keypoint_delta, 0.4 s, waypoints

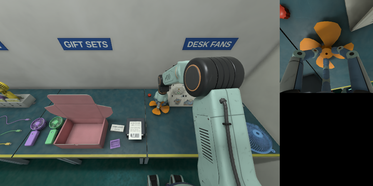R 152 655 470, 0 100 0, 60 0 -80, 28, tips 0 -22 145, 20 12 146, -18 10 145. Base. Camera 708, 0 74 67, 100 0 0

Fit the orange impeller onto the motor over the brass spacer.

R572401425502500480499500521t500530482i462478469m536479471
